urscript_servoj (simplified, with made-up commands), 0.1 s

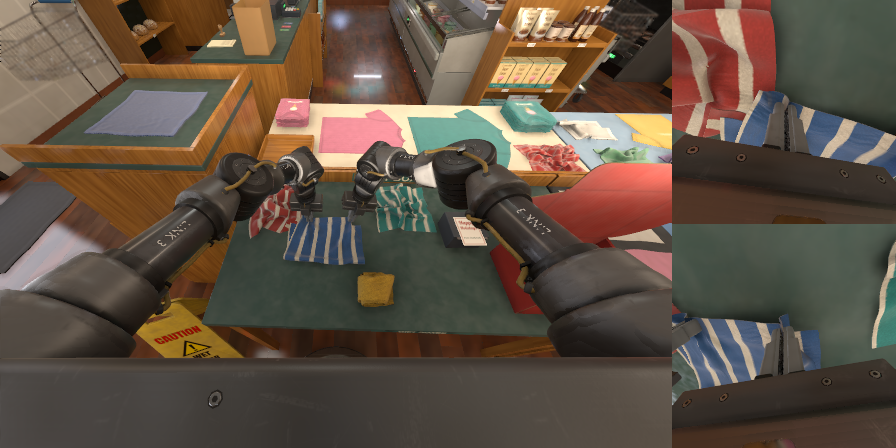R joints 79 1 -117 48 -52 15 -38, 627 -58 837, 2 21 -98, 4 -98 -21, 2. L joints 77 -8 -130 30 -55 23 -42, 643 101 814, 3 0 -100, -5 -100 0, 3. Torso joints 818. Base. Head 0 54. Camera 122 0 1503, 58 0 -81, 0 -100 0
right: servoj([1.3796, 0.0182, -2.0350, 0.8387, -0.9015, 0.2662, -0.6662])
right: rq_move(249)
left: servoj([1.3358, -0.1437, -2.2702, 0.5260, -0.9675, 0.3963, -0.7321])
left: rq_move(249)
set_torso([0.818])
set_base([0.000, 0.000, 0.0000])
set_head([-0.0008, 0.9500])

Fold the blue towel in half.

right: servoj([1.3958, 0.0195, -2.0268, 0.8568, -0.9259, 0.2636, -0.6481])
right: rq_move(247)
left: servoj([1.3807, -0.0742, -2.1890, 0.6636, -0.9916, 0.3273, -0.7194])
left: rq_move(247)
set_base([0.000, 0.000, 0.0001])
set_head([-0.0018, 0.9490])
